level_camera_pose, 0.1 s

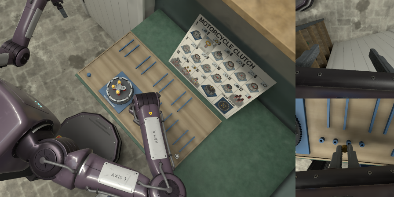R -12 968 163, 0 100 0, 81 0 -58, 11. L -427 930 730, -1 100 0, -39 0 92, 110. Base. Camera 1056, 1 97 26, 100 -1 0
R497742291500600500581500442011 L393732432499600500461500592110 B500500500

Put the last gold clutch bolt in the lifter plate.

R492739298500600500598500482000
